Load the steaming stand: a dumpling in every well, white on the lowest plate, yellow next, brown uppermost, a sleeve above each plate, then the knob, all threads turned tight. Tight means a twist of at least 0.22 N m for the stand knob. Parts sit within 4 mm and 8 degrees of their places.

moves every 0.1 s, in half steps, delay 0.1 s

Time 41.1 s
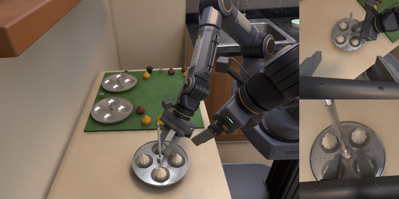C535 R502645391450578461438500579034e554554470 L529596360457582537565500576110e622528375

R458482589500506500500e488486570
R442496595500508500500
R439502589500506500500
R437504591500506500500
R437502589500508500500
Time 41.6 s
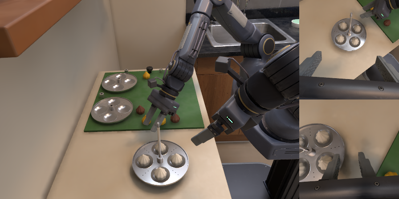C535 R489642414448578464443500582037e553550488 L529596360457582537565500576110e621528374

R437502591500508500500
R439502589500508500500
R437502591500508500500
R439502589500506500500
R439502589500506500500
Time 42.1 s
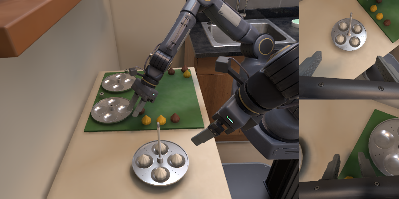C535 R469643440446578468449500586037e547555507 L529596360457582537565500576110e621528375

R437502591500508500500
R438502587500508500500e483542560
R437502589500506500500
R438502591500506500500
R440502588499508502500
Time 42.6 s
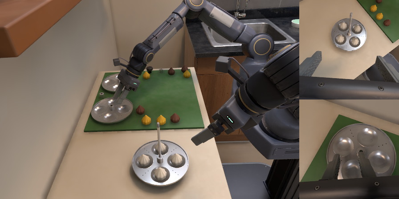C535 R453644462445578471454500589037e543564520 L529596360457582537565500576110e621527375

R438502587499508502500
R438502585500506500500
R437502589500508500500
R440502586499508502500
R455500567
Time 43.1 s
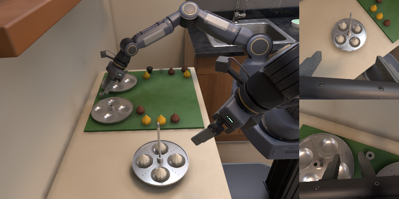C535 R434645488442578475461500592037e538580530 L529596360457582537565500576110e622527375

R471500543500504500500
R487500521
hold
hold
hold
hold
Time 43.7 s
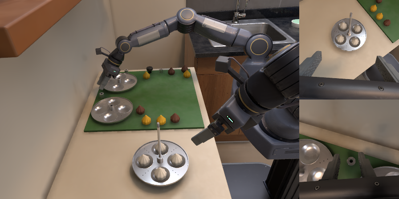C535 R430645493442578476463500593037e537584530 L529596360457582537565500576110e622527375

R503496499
R501496498
hold
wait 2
R499526502
R497552503
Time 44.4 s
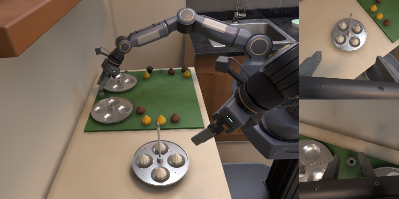C535 R429645493442578476463500593037e537584530 L529596360457582537565500576110e622527375

R497558503
R499546504e493536502
R501532503
R502518501
R503508499
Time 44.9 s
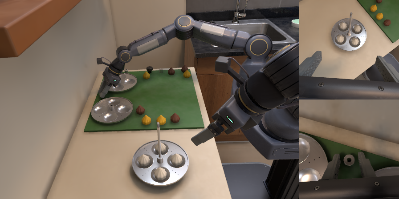C535 R428658494442578476463500593037e535592530 L529596360457582537565500576110e622528375

hold
hold
R502496501500500500464
hold
hold
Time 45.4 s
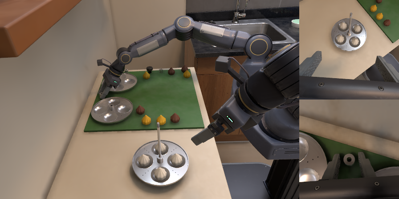C535 R428659494442578476463500593037e535592530 L529596360457582537565500576110e622528375

hold
hold
hold
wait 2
R502480501
R504458499
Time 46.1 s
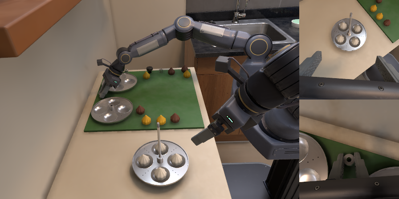C535 R428659494442578476463500593020e535592530 L529596360457582537565500576110e622528375

R511430487
R520416471500498500500
R534424448500494500500
R546444431500492500500
R555458417500490500500
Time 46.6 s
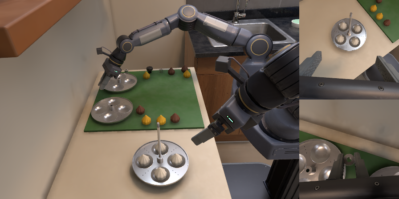C535 R435640483443578474460500591020e539577528 L529596360457582537565500576110e622528375

R556464413500490500500
R555466415500492500500e513458479
R555466415500492500500
R556466413500490500500
R556466413500490500500
